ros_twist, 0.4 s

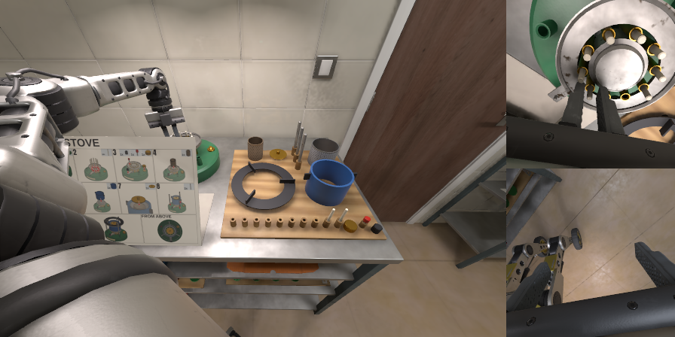R 250 -379 213, 0 0 -100, 0 -100 0, 110. L 399 578 141, -8 -13 -99, 87 -50 0, 17. Base. Head 33 41. Camera 111 46 479, 63 41 -66, 54 -84 0

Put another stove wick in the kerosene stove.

right_twist: {linear: {x: 0.000, y: 0.000, z: 0.000}, angular: {x: 0.00, y: 0.00, z: 0.00}}
right_gripper: {position: 0.110}
left_twist: {linear: {x: 0.000, y: 0.000, z: 0.032}, angular: {x: 0.00, y: 0.00, z: 0.00}}
left_gripper: {position: 0.017}
cmd_vel: {linear: {x: 0.000, y: 0.000}, angular: {z: 0.000}}
head: {pan: 0.00, tilt: 0.00}
